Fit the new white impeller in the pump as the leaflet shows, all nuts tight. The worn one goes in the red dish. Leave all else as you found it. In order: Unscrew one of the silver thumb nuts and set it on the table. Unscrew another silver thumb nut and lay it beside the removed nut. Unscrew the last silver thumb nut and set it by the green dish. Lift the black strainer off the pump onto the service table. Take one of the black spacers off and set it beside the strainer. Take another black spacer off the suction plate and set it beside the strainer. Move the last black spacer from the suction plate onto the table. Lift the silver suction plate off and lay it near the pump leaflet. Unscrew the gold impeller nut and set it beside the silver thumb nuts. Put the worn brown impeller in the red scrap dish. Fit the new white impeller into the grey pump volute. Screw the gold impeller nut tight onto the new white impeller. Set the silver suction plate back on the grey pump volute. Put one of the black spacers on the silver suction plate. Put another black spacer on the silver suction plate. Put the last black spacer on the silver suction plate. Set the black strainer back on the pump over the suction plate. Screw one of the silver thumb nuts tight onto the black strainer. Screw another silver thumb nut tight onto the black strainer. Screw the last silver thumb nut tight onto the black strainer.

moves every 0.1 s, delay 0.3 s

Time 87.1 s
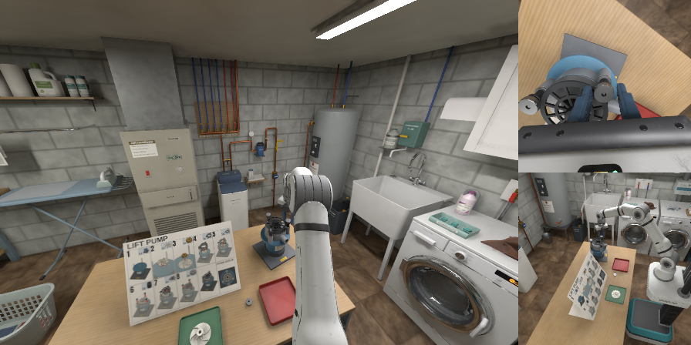C522 R537641432500600500577500436034e532549345

R500500500500558500500
R500500500500558500500
R500499500500558500500
R500499500500558500500
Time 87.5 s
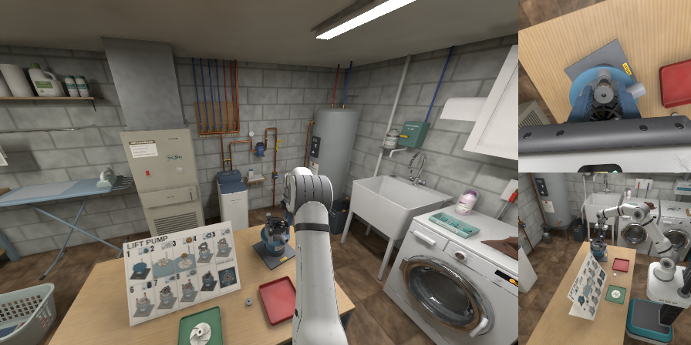C522 R537641432500600500505500400034e532549345

R500500500500558501500
R500500499500558501500
R500500499500555500466
R500499500500535500500
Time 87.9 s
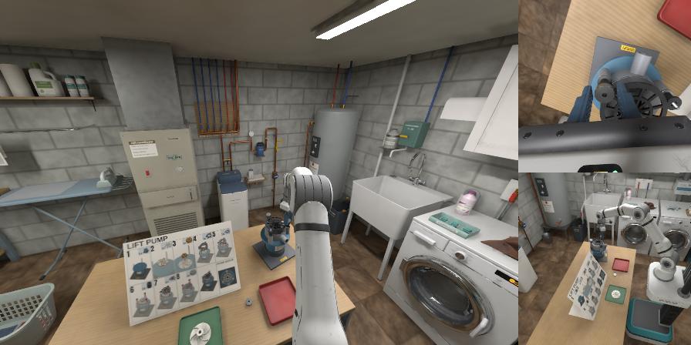C522 R537641432500600500429500429034e532549345

R500499500500514500500
hold
R500499500500496500500
R500498500500476500500
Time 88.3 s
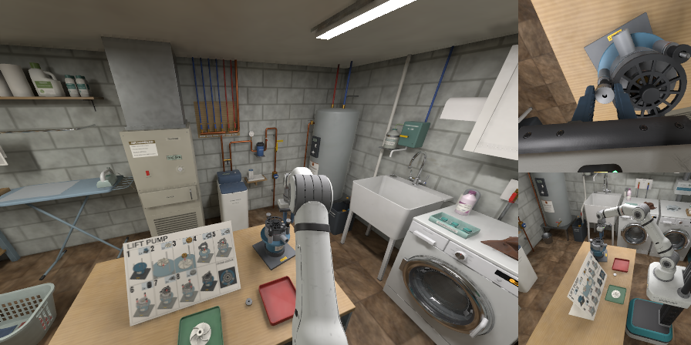C522 R537641432500600500401500484026e532549344

R500497500500455500500
R500496500500444500500
R500495500500442500500
R500495500500442500500
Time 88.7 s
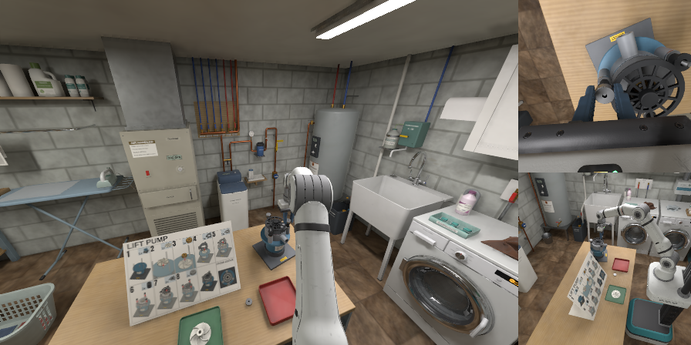C522 R537641432500600500407500464026e532549344

R499495500501442500500
R499495500501442500500
R499495499501442500500
R499495499501442500500
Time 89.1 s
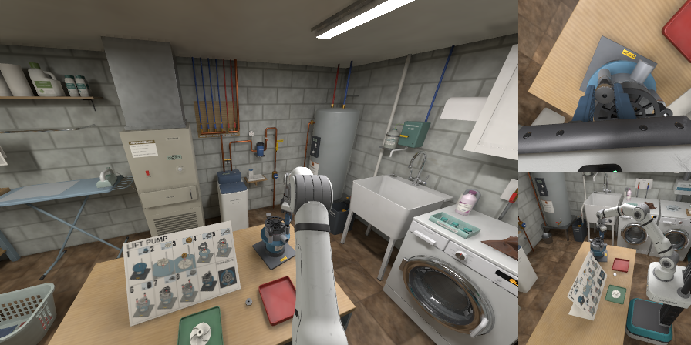C522 R537641432500600500464500407026e532549344

R499495499501442500500
R499495499501442500500
R499495498500442500500
R499495498500442500500
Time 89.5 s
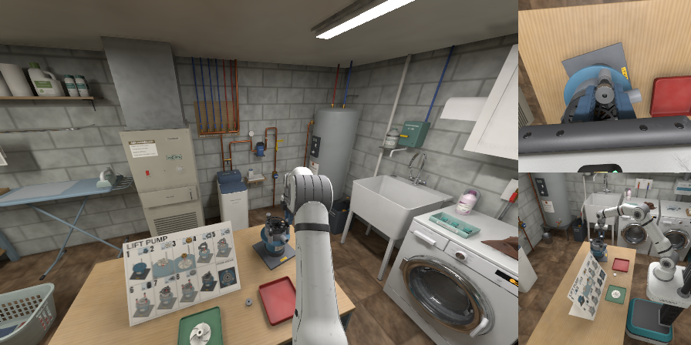C522 R537641432500600500545500411026e532549344

R500495498501442500500
R500495498501442500500
R500495498500442500500
R500495498500442500500
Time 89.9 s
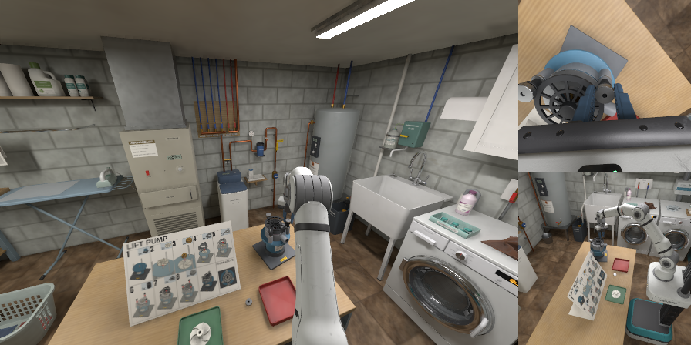C522 R537641432500600500596500473026e532549344

R501495498500442500500
R501495498501442500500
R501495498501442500500
R501495498501442499500
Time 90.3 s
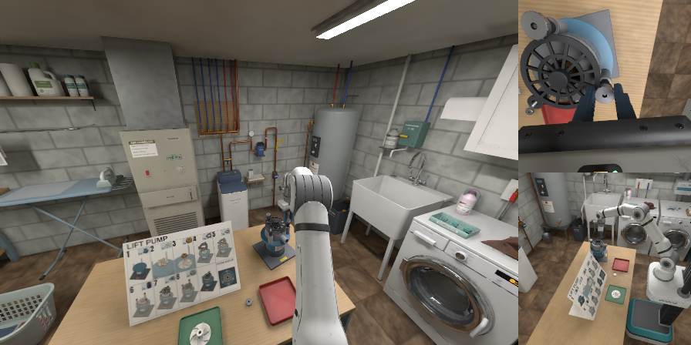C522 R537641432500600500585500553026e532549344

R501495498501442499500
R502496499501442499500
R502496499501442499500
R502496499501442499500
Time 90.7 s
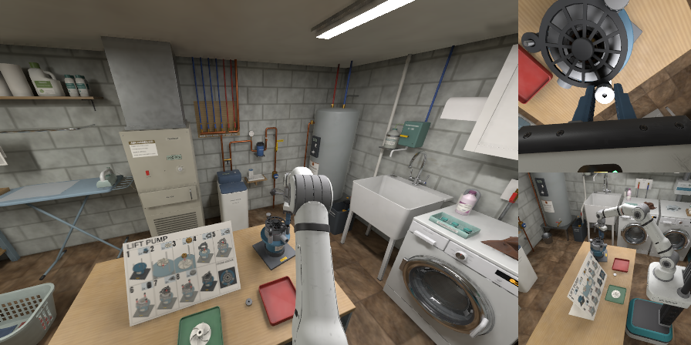C522 R537641432500600500518500598026e532549344

R501496499501441500500
R501496500501441500500
R501496500501446500500
R501496500501465500500
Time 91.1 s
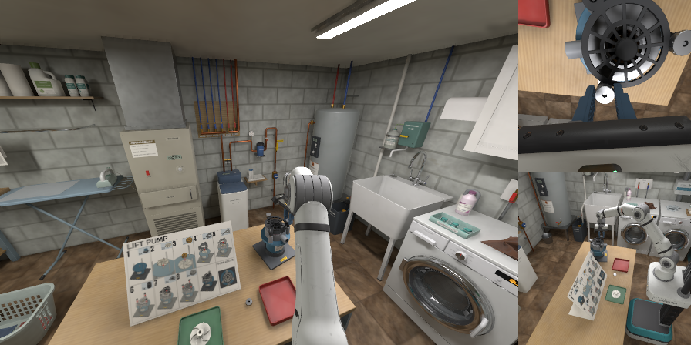C522 R537641432500600500439500579026e532549344

hold
hold
hold
R501496500501500500510
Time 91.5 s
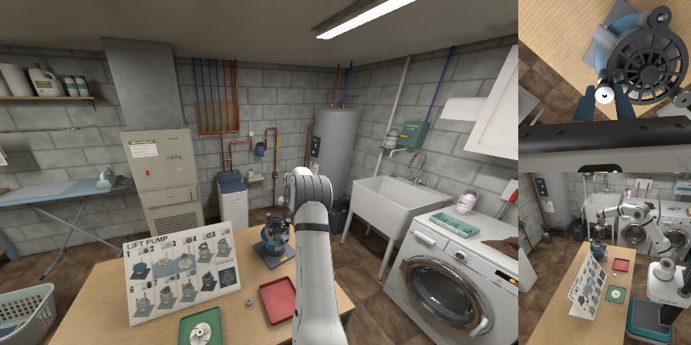C522 R537640431500600499404500528026e532549344

R501496500501500500508
hold
hold
R499502500500513500500
R500503500500535500500
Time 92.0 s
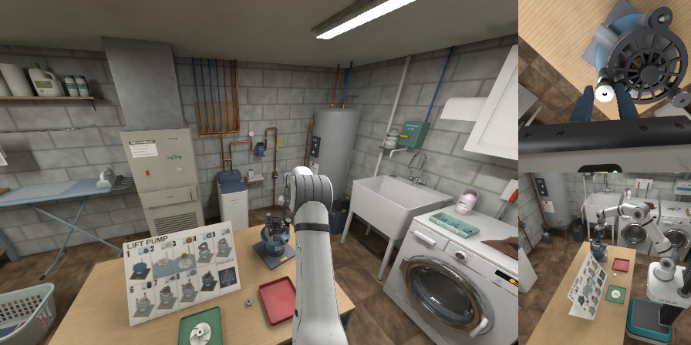C522 R537639432500600500404500528035e532549344

R500503499500552500500
R500502500499557500500
R500500500500558501500
R500500500500558500500
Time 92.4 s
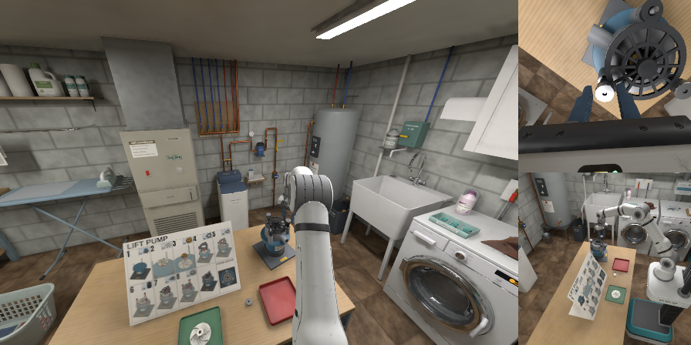C522 R537640432500600500412500548034e532549344

R500500499500558500500
R500500500500558500500
R500500500500558501500
R500499500499558501500
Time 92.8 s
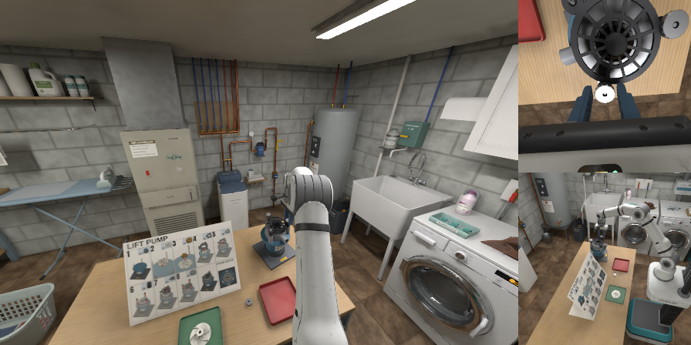C522 R537640432500600500476500597034e532549344

R500499500499558500500
R500500500500558500500
R500500499500558500500
R500499499500558500500
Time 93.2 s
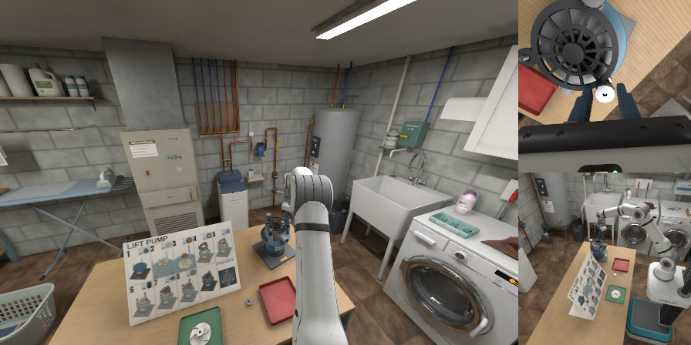C522 R537640432500600500556500583034e532549345

R500499500500558500500
R500500500500558501500
R500500500500558501500
R501500500500558500500
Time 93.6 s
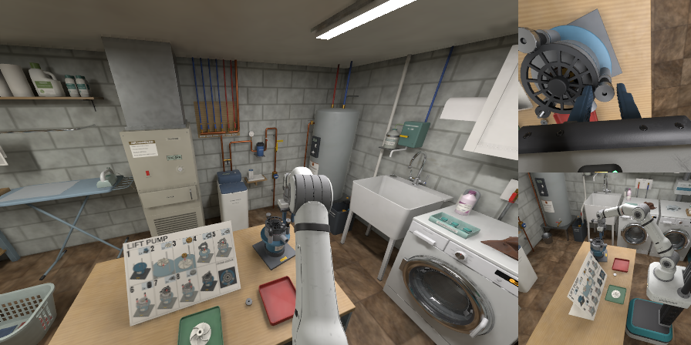C522 R537640432500600500599500514034e532549344

R500500500499558500500
R500500500500558501500
R500500500500558501500
R500499499500558500500
